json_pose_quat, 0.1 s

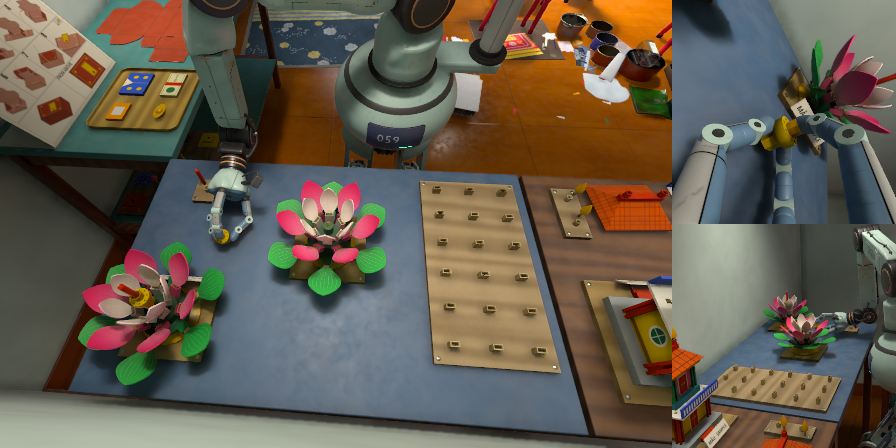R 366 -388 28, 95 0 -31, 16 -87 47, 25, tips 0 -20 146, 18 10 146, -18 10 146. Base. Camera 687 -99 652, -50 -5 -86, -7 100 -1
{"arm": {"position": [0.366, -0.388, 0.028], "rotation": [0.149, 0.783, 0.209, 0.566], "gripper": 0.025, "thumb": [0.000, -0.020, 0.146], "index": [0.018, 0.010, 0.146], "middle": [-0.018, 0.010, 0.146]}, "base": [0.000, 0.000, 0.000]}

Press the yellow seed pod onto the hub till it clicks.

{"arm": {"position": [0.366, -0.388, 0.025], "gripper": 0.010, "thumb": [0.000, -0.010, 0.142], "index": [0.008, 0.004, 0.141], "middle": [-0.009, 0.004, 0.142]}}
